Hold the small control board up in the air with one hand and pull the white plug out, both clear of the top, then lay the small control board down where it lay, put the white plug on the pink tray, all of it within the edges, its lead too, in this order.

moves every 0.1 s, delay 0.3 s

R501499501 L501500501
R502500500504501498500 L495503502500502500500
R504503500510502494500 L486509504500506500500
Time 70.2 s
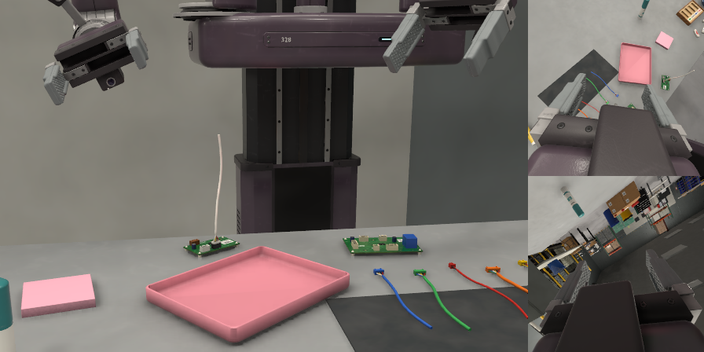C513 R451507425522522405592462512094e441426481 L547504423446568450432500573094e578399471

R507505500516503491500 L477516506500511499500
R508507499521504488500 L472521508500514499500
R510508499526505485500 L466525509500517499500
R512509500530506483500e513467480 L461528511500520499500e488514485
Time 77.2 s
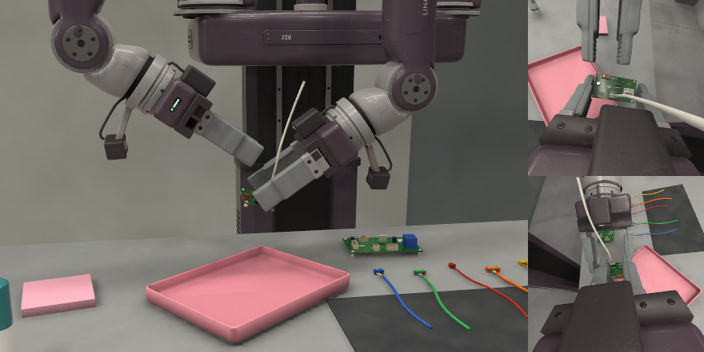C513 R498532430580558517520500402024e453430425 L498545434419558490488500599069e548443445

R505503502
R502500502500500500500
hold
hold
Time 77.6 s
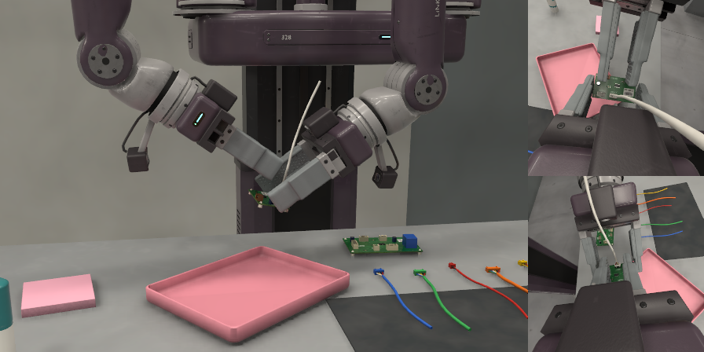C513 R503536431580559516519500402024e457433422 L501544431419556484480500598069e550443445

R503502502
R506505502
R507507503500499500500
R507508503
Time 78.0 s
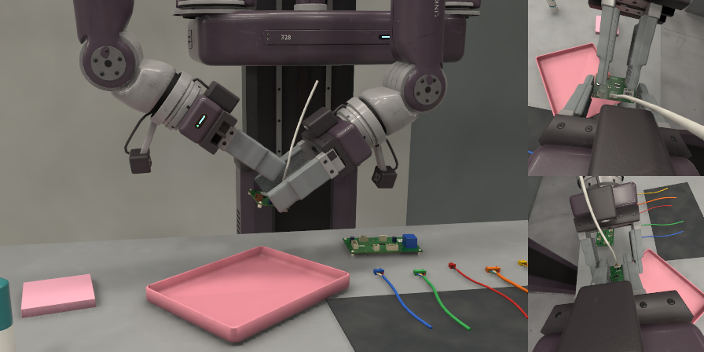C513 R503536432580559516519500402024e457434422 L501544431419557484480499598069e550443445

R506508503500500499500
R505506502
R504505502500500500500
R503503502
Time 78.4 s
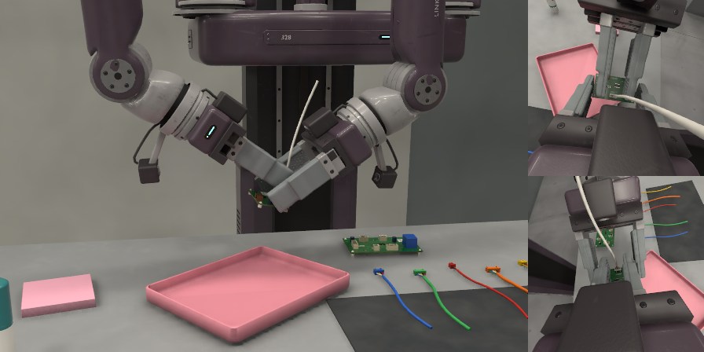C513 R506540432580558517521500402024e459437420 L501544431419557484480499598069e550443445

R503501502
hold
hold
hold
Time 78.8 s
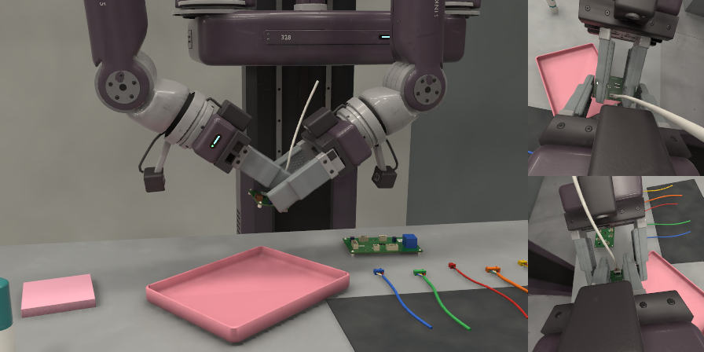C513 R507542433580558517521500402024e460440419 L501544431419557484480499598069e550443445

R499500501
R498500501
R498499501
hold
R501499501
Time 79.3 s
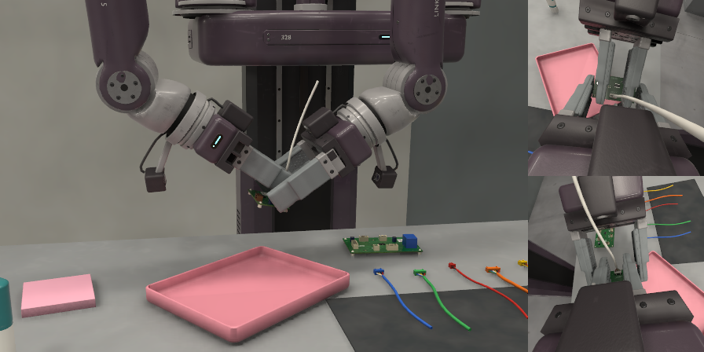C513 R507542433580558517520500402024e460440419 L501544431419557484480499598069e550443445

R501499501500500500476
hold
hold
hold
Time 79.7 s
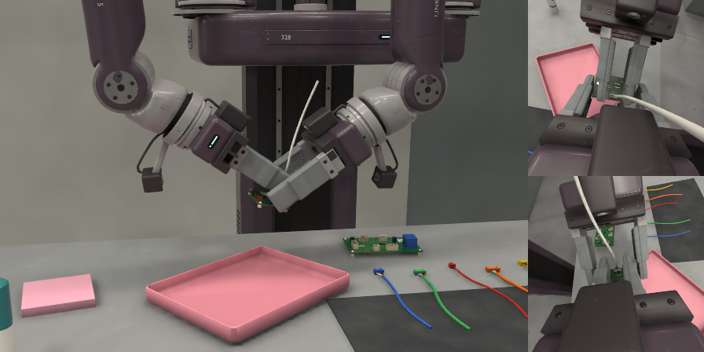C513 R507542433580558517520500402024e460440420 L501544431419557484480499598069e550443445

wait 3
R501498501
R502497501
R502495501
R502493502
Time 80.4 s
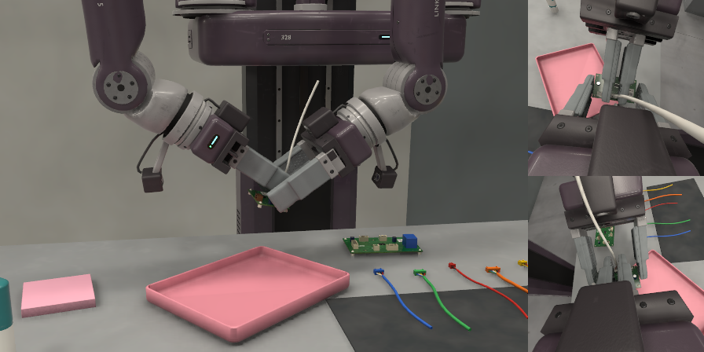C513 R507542433580558517520500402011e460440420 L501544431419557484480499598069e550443445

R503490502
R503489502
R503489501
R503490501
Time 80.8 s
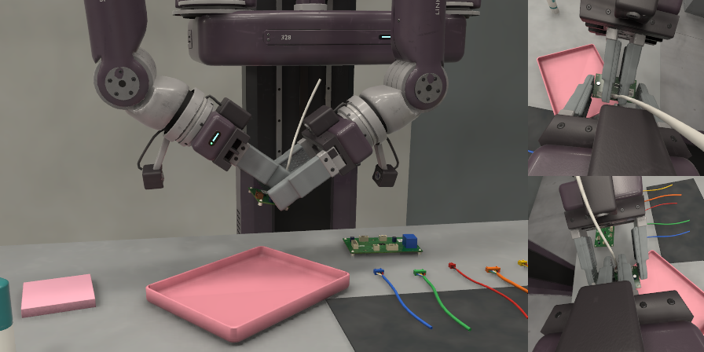C513 R507541433579558516520500402011e460438420 L501544431419556484480500598069e550443445

R502493502
hold
hold
hold
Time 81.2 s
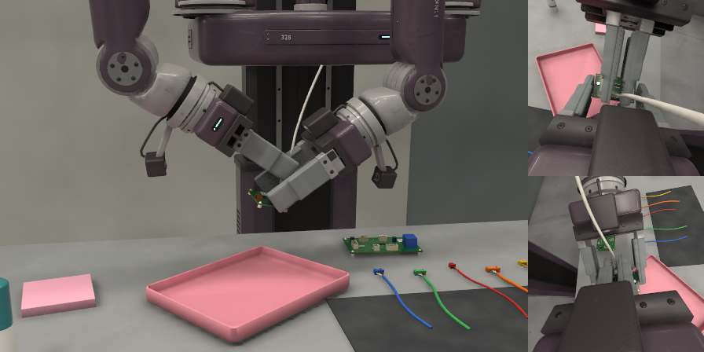C513 R508537433580558517520500402011e461434421 L501545431419557484480499598069e550443445

hold
R493498498 L498500503500503500500
R485497495500500501500 L494500506500506500500
R478496492498501505500 L491501508499508499500
R473497489495501510500 L489501509499509498500
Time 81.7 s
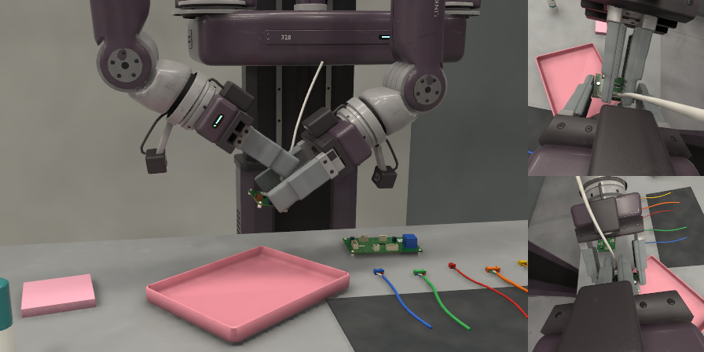C513 R508536433580558517520500402011e461434421 L501545431419557484480499598069e550443445

R467497485492502514500 L487502511499512497500
R462497480490502517500 L487504513499514497500
R457498476489503520500 L485505514499517497500
R454498473489503521500 L484506514498518496500
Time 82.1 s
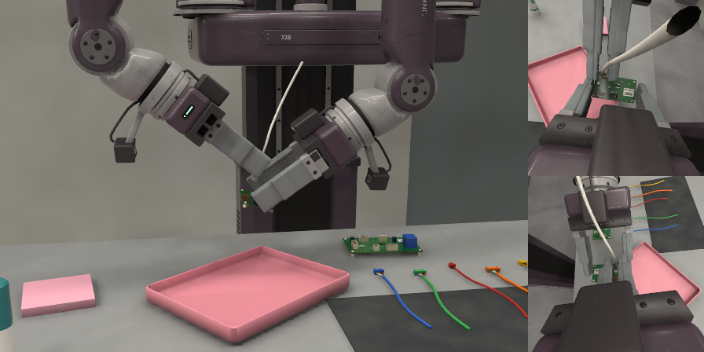C513 R497535429575565513519497402011e456430424 L496545434419558494492500600069e548443445

R453498471488503521500 L484508515498520495500
R453499470488503521500 L485510515498522495500
R456500471488504521500 L487511514499523495500
R460500473488504521500 L489512513499523495500
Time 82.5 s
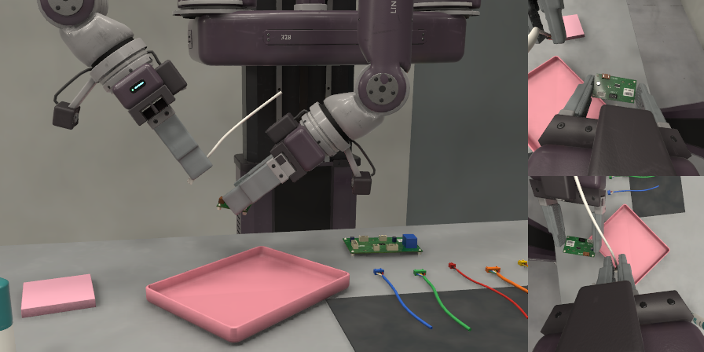C513 R479534418554584498517487402011e454419431 L489548440423563512517502598069e542444445

R466500477489504521500 L491513511498522496500
R472500482490503519500 L493513510498521496500
R479501488491502516500 L495512509498519496500
R485502492492502514500e513507514 L497512507498517496500e492508500
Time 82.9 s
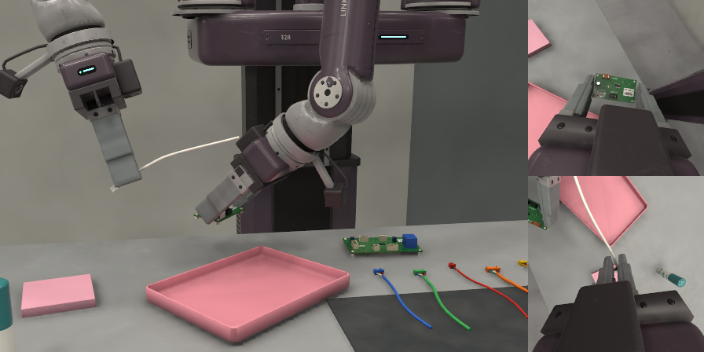C513 R461535406528594481517476404011e454414435 L483553445436568535549502587069e535448445

R491503495495502510500 L499511505499515497500
R496503498497501507500 L500511504499512498500
R498501499 L499511503499508499500
L499514503
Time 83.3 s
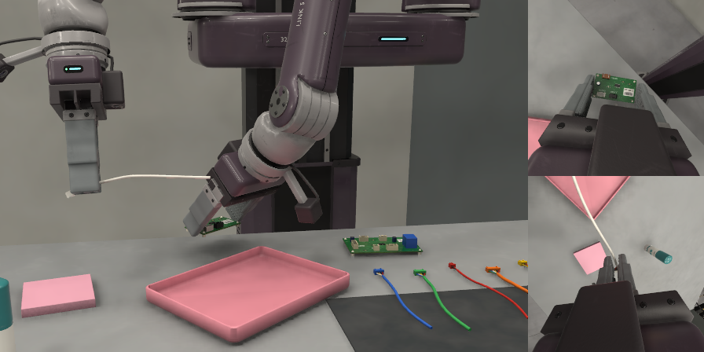C513 R452536401506595469520468407011e459415440 L481559449451573548570500571069e529455445

L499512502
L500509502
hold
L501501501500500500517
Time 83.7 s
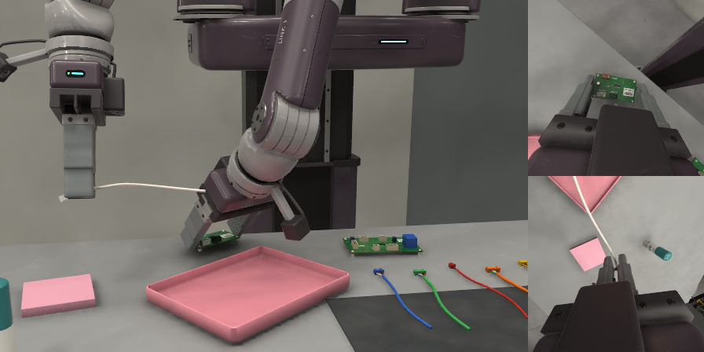C513 R451537401502595468521468408011e461418443 L481565449457574552577499564069e527461446

L501500501
hold
hold
hold
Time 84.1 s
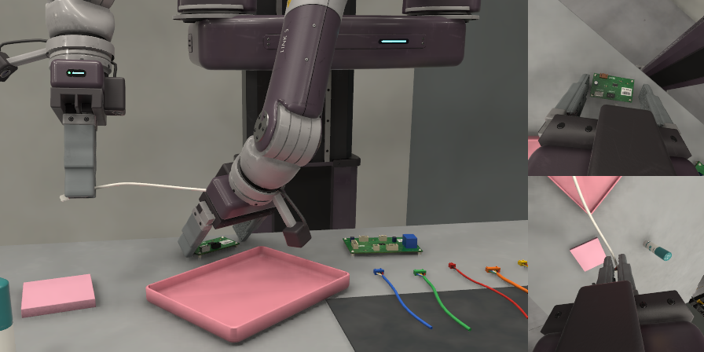C513 R452537401502595468521468408011e461418442 L481566449457574552577500564086e527463446

hold
hold
R501499501
R505500502 L501495501
R511502503 L504486499
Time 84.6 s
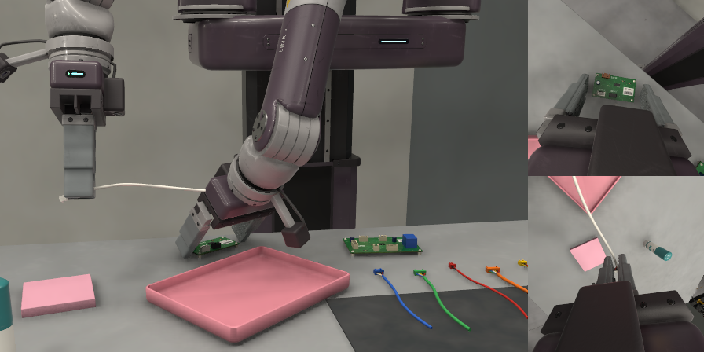C513 R451537401502595468520468408011e461418442 L481566449457574552577500564085e527463446

R518504504 L509476498500499500500
R525505505 L514470498500497500500
R531506506 L519469499500492500508
R534508507 L523471499500484500500
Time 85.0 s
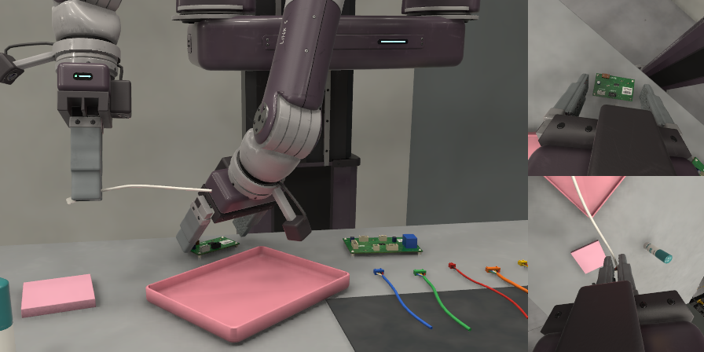C513 R454538401502595468520468408011e463418443 L481563449457574552577500564086e527461445

R537512507 L527473501501478500500
R540516507 L533474503501476499500
R536518507 L533479504501479499500
R525517506 L527485504500485500500
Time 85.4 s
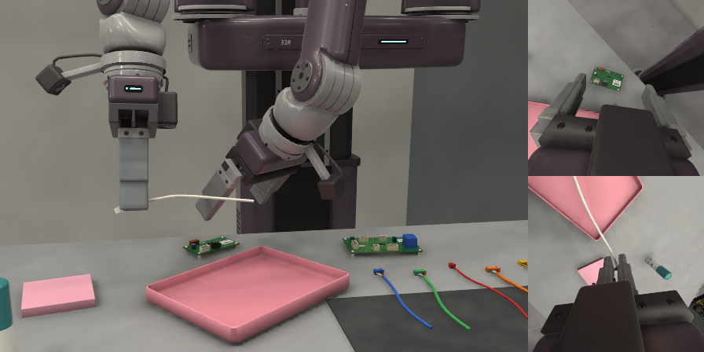C513 R467541403502595468520468408011e471422447 L490551448448574544565500576094e533446444

R516517504e508517500 L522490503500489500500e511491500
R511518502e506515492 L520491503500490500500
R507522502 L521492504501489500500
R505526502e503521486 L523492505501490500500
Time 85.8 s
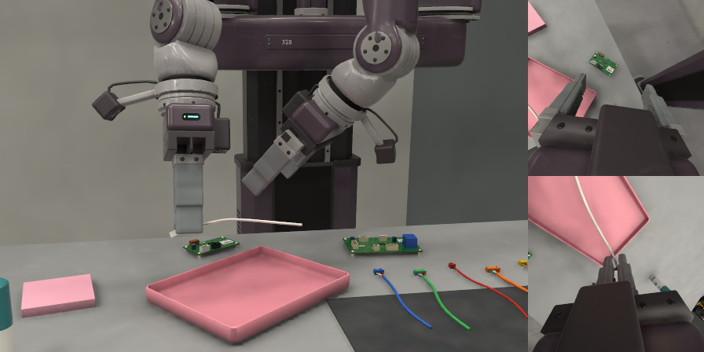C513 R480549404502595468520468408011e480430451 L502543448438574528541500591094e544434446

R503523502 L516494504500494500500
R500520502e501516484
R499515502e500512486
R499511501e500509489 L500499501500500499500
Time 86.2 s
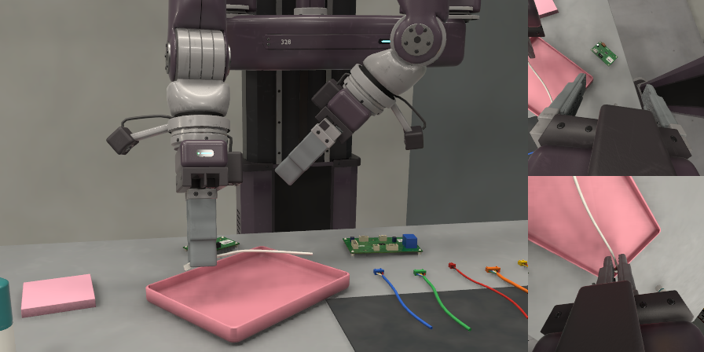C513 R482559405502595468520468407011e482438447 L511540449435573519527499596094e551429446

R500505500e501505495 L500499501
Re501502498
hold
R501499501
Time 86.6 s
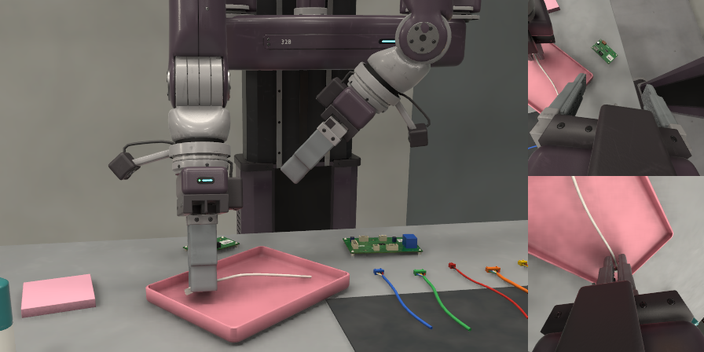C513 R482565405502595467520468408011e482443442 L511539449435574518526499596094e552428446

R501499501500500500510
R500499501500500500508
R500498501
R500493502e500494498
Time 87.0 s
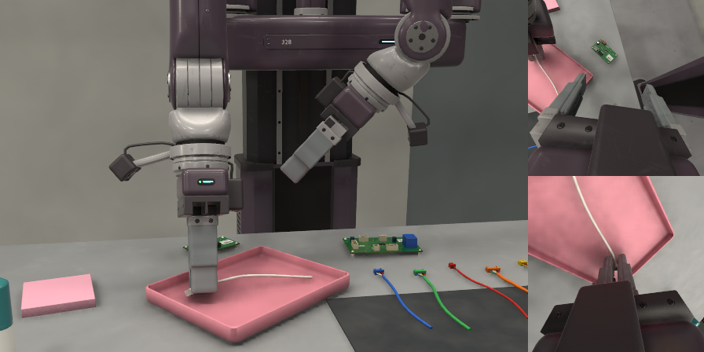C513 R482565405502594467520468408012e482444441 L511539449435574518527499596094e552428446

R500487503e500487496 Le502502504
R498480505e499480498 Le502501506
R496475507500500500540
R492468508500500500540
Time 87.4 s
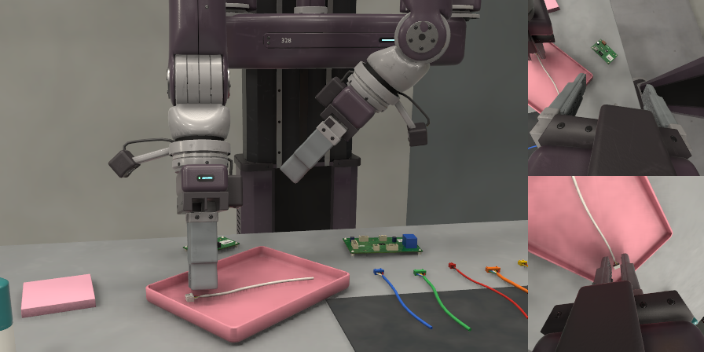C513 R482563405502594467520467408019e482443441 L511539449435574519527499596094e552428446

R487466512500500500540
R484466513500500500539
R483470513
R484475512
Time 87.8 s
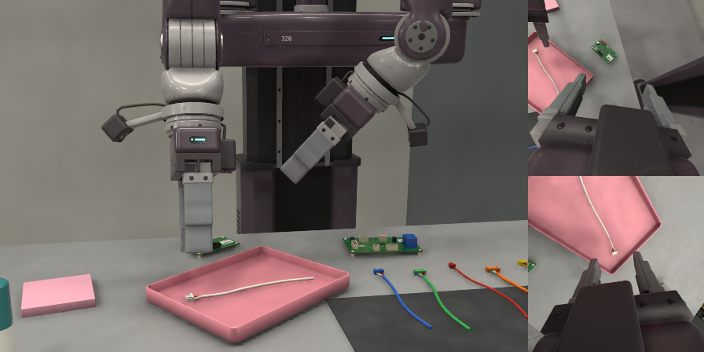C513 R480552408502594467521467408059e480433443 L511539449435574519527499596094e553429448

R486480510
R492489507
hold
R500499501
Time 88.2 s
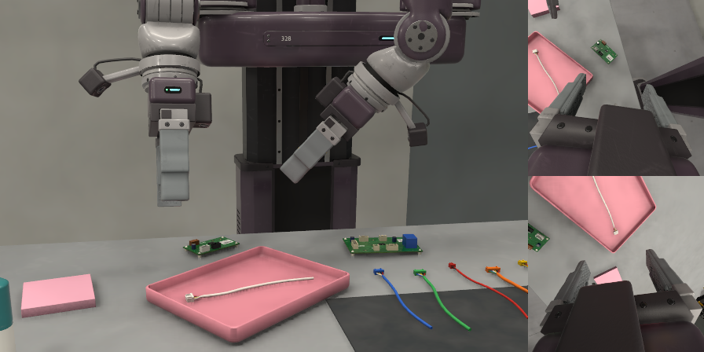C513 R473541413503594467521467408094e475420449 L511539449435574518527499596094e553429448

hold
hold
hold
hold
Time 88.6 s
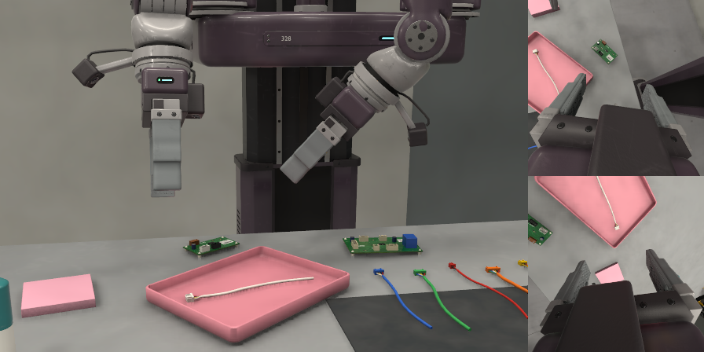C513 R471539414503594467520467408094e474418450 L511539449435574518527499596094e553428448

hold
hold
hold
hold
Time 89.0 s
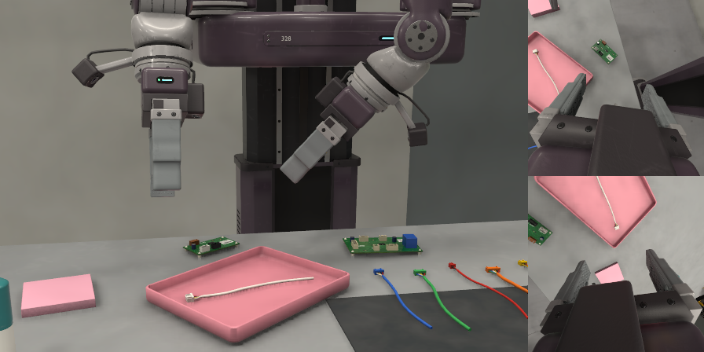C513 R471539414502594467520467408094e474418450 L511539449435574518527499596094e553428448

hold
hold
hold
hold
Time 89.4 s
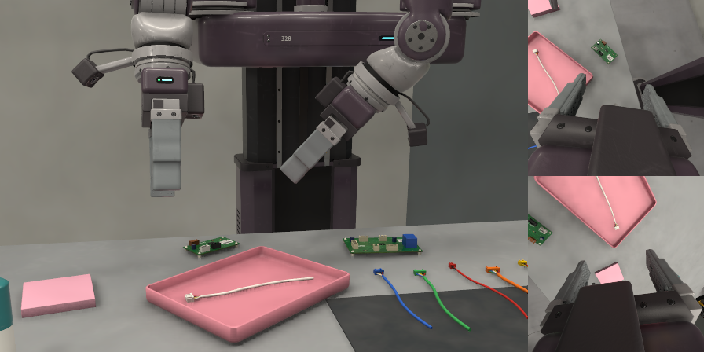C513 R471539414502594467520467408094e474418450 L511539449435574518527499596094e553428448

done
